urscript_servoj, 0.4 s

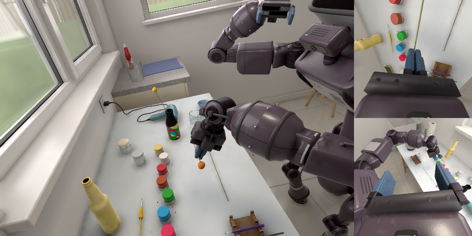R joints 126 55 -2 141 -90 89 42, 467 -69 510, 43 85 -28, 90 -40 18, 94. L joints 120 72 -66 99 78 -75 134, 837 188 193, 42 -14 -90, -88 18 -44, 2. Torso joints 55. Camera 895 695 648, -1 -85 -52, -98 12 -17
servoj([2.1956, 0.9654, -0.0382, 2.4569, -1.5657, 1.5591, 0.7382]) # right
rq_move(0) # right
servoj([2.0928, 1.2649, -1.1504, 1.7330, 1.3606, -1.3018, 2.3425]) # left
rq_move(249) # left
set_torso([0.055])

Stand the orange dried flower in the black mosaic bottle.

servoj([2.2660, 1.1248, -1.1891, 1.6999, 1.2455, -1.4528, 2.2078]) # left
rq_move(254) # left
